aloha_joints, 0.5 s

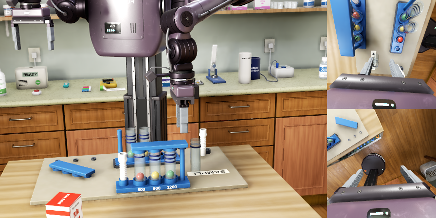R joints -21 139 43 123 -69 42 160, 393 -205 336, 0 0 -100, 0 -100 0, 110. L joints 109 48 -123 89 -72 13 62, 524 312 139, 0 0 -100, -92 -40 0, 47. Torso joints 790. Base. Camera 1679 588 498, -93 -26 -25, -27 96 -2
[1.897, 0.846, -2.140, 1.548, -1.250, 0.223, 1.086, 0.43, -0.373, 2.434, 0.756, 2.152, -1.206, 0.738, 2.786, 1.00, 0.790, 0.000, 0.000, 0.000]

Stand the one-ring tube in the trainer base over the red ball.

[1.880, 0.876, -2.166, 1.453, -1.237, 0.235, 0.969, 0.43, -0.372, 2.433, 0.756, 2.152, -1.207, 0.738, 2.785, 1.00, 0.791, 0.000, 0.000, 0.000]
